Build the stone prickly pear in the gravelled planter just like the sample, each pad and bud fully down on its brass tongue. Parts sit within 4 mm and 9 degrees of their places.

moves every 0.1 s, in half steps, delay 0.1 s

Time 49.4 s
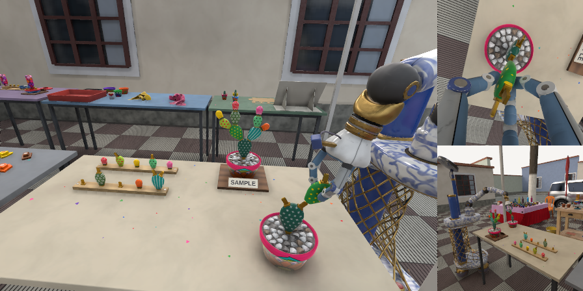C524 R563576354474596505526502597010t500475646i506505644m494503644e654499379

R500504500
hold
hold
hold
R495504502
R492508502
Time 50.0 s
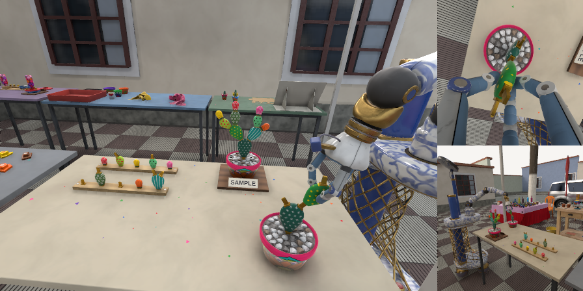C524 R562577354473596506526502597010t500475646i506505644m494503644e654499378

R492512502
R493510501i493481490m513480486
R495508502
R495504502
R497502501
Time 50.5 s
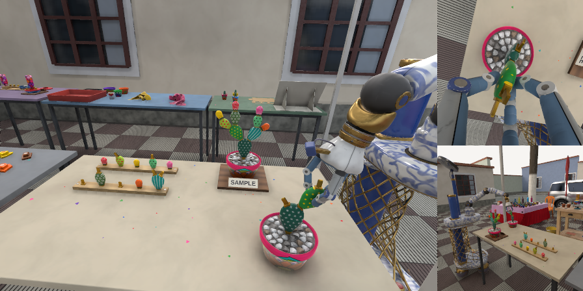C524 R560580354473596506526502597010t500475646i507505644m494504644e652501378

hold
hold
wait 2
R502498501t500524487i492488493m512487489
Rt500509497i498495498m503494497
Rt500499500i501500500m499500500
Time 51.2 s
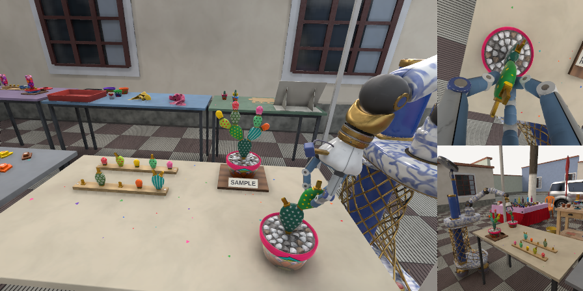C524 R560580354473596506526502597011t500475646i507505644m495504645e652501378

Rt500499500i501500500m499500500
R500498500t500499500i502500500m498500500
Rt500499500i502501500m498501500
Rt500495499i507503500m493503500
Rt500488499i520510501m481510501
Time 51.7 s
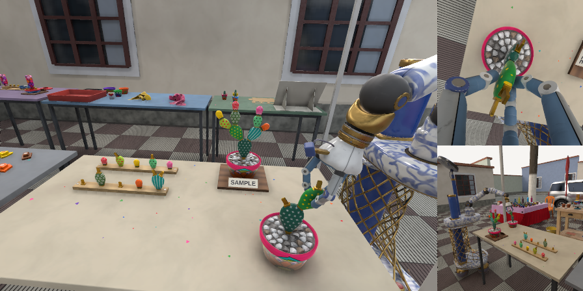C524 R560580354473596506526502597017t500472647i509507645m492506645e652501378

Rt500484500i522511502m478512502
Rt500489500m481511501
Rt500497500i509505501
R503494499t500502500
R511476497t500504500i502501500m498501500
